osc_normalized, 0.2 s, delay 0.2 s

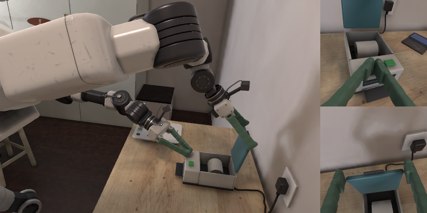R 761 -492 992, 51 -49 -71, -70 -71 0, 119. L 643 -346 868, 35 -86 -37, -92 -38 0, 0. Camera 94 -842 1419, 56 69 -45, 80 -60 6

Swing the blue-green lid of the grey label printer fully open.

[0.002, -0.004, -0.003, 0.000, 0.000, 0.000, -0.76, 0.000, 0.000, 0.000, 0.000, 0.000, 0.000, 0.99]
